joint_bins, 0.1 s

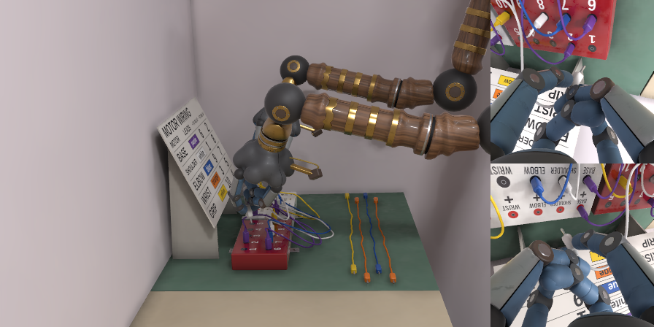R joints -7 12 16 93 21 -87 -57, 714 -195 147, 33 37 -87, 55 67 50, 0, tips 0 17 151, 14 -1 179, 0 -24 111, -14 0 179. L joints 3 10 -7 94 22 -81 -43, 712 102 145, 35 -37 -86, -56 65 -51, 0, tips 0 -17 149, 12 0 178, 0 24 111, -15 0 179. Torso joints 604. Base. Camera 522 1474 600, 14 -96 -25, -99 -12 -6

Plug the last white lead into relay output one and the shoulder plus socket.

127 127 128 121 131 139 130 0 128 128 128 128 128 128 128 128 128 128 128 128 128 128 128 120 130 138 128 1 128 128 128 128 128 128 128 128 128 128 128 128 128 128 128 128
